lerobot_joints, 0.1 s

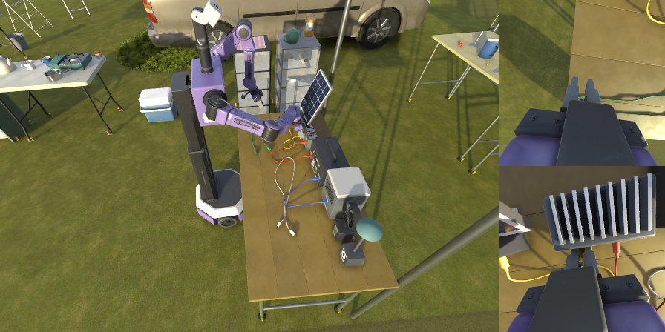R joints 72 29 84 83 -103 -76 89, 592 -112 52, 34 -2 -94, -6 -100 0, 12. L joints 138 -10 5 140 -13 28 2, 380 204 102, 37 -5 -93, -13 -99 0, 17. Torso joints 821. Base. Camera 118 -1278 1154, 6 66 -75, 99 -15 -4
{"right_j1.pos": 71.5, "right_j2.pos": 29.0, "right_j3.pos": 84.3, "right_j4.pos": 83.2, "right_j5.pos": -102.6, "right_j6.pos": -76.5, "right_j7.pos": 89.3, "right_grip.pos": 13, "left_j1.pos": 138.3, "left_j2.pos": -9.7, "left_j3.pos": 5.1, "left_j4.pos": 139.8, "left_j5.pos": -12.8, "left_j6.pos": 28.5, "left_j7.pos": 2.1, "left_grip.pos": 18, "t1.pos": 820.9, "forward.pos": 0.0, "left.pos": 0.0, "turn_left.pos": 0.0}

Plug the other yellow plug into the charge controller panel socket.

{"right_j1.pos": 71.5, "right_j2.pos": 28.8, "right_j3.pos": 84.3, "right_j4.pos": 82.9, "right_j5.pos": -102.0, "right_j6.pos": -76.6, "right_j7.pos": 89.0, "right_grip.pos": 26, "left_j1.pos": 138.3, "left_j2.pos": -9.7, "left_j3.pos": 5.1, "left_j4.pos": 139.8, "left_j5.pos": -12.8, "left_j6.pos": 28.5, "left_j7.pos": 2.1, "left_grip.pos": 18, "t1.pos": 820.8, "forward.pos": -0.2, "left.pos": 0.0, "turn_left.pos": 0.0}
